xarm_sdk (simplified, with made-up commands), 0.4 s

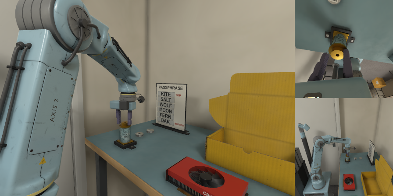R 432 188 950, 1 1 -100, 42 -91 0, 40. Base. Camera 74 -295 1125, 69 71 -12, 72 -69 1
arm.set_servo_cartesian([431.6, 187.5, 950.2, -179.7, -0.5, 25.0])
arm.set_gripper_position(473)
base.move(0.0, 0.0, 0.0)

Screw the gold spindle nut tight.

arm.set_servo_cartesian([442.1, 194.9, 950.5, -180.2, -0.7, 71.2])
base.move(0.0, -0.2, 0.0)
